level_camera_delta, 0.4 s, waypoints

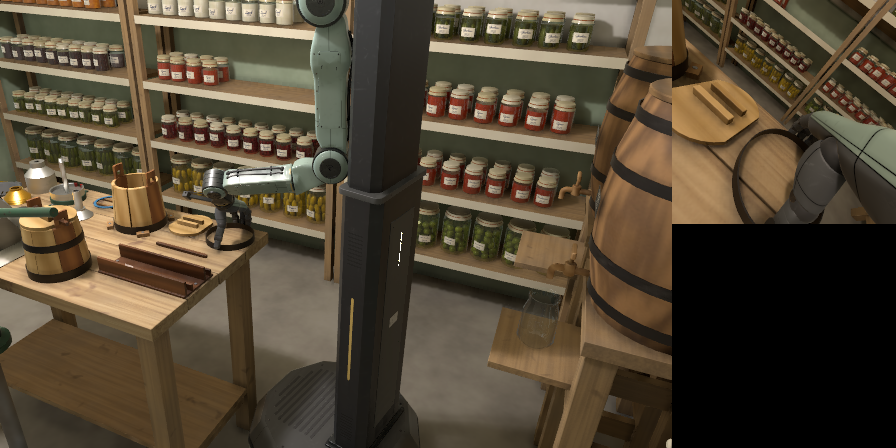R -325 821 1530, -4 100 1, 23 0 97, 115, tips 20 -29 139, 27 140 139, 5 141 139, -16 138 139. Base. Camera 837, 1 45 89, 100 -3 0

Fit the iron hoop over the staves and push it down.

R500484500501501501500t500527509i499482508m500487504r500493503 B500500500
